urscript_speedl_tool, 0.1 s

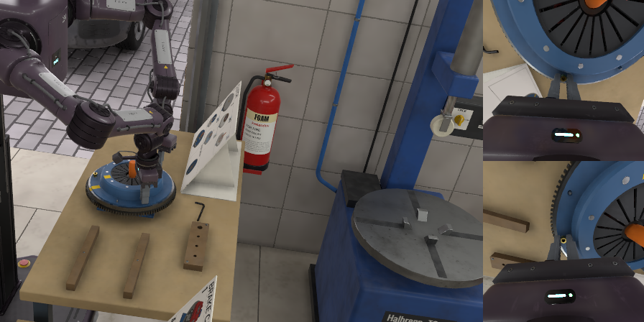R -144 1035 1446, 1 100 -1, -34 1 94, 11. L -133 1039 1653, 0 100 0, -93 0 36, 12. Base. Camera 1119, 8 51 86, 99 -15 0

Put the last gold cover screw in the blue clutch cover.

speedl(in_tool([0.000, 0.000, 0.000, 0.02, 0.01, 1.07]), a=5) # right
rq_move(196) # right
speedl(in_tool([0.000, 0.000, 0.000, 0.00, 0.00, 0.00]), a=5) # left
rq_move(255) # left
set_base([0.000, 0.000, 0.00])
